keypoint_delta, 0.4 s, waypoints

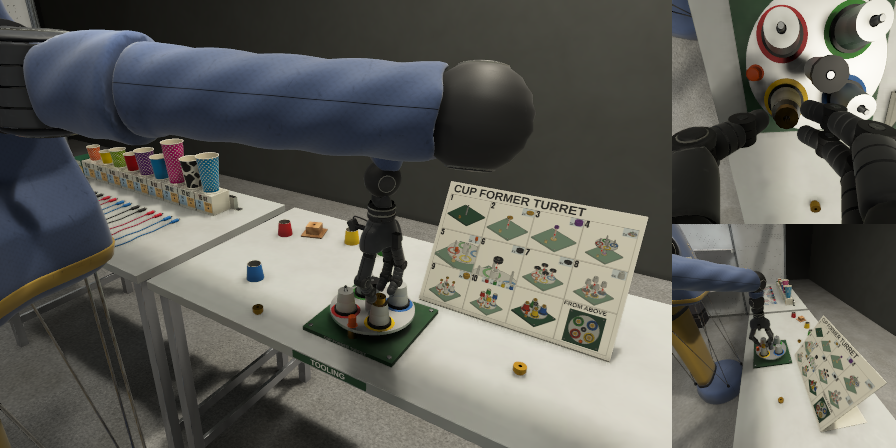R 88 577 934, -1 100 0, 67 0 75, 32, tips 0 -28 177, 15 27 178, -15 26 178. Base. Camera 710, -1 40 91, 100 2 0

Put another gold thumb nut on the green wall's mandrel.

R506470536506500491498500509t500500500i500500500m500500500 B500500500
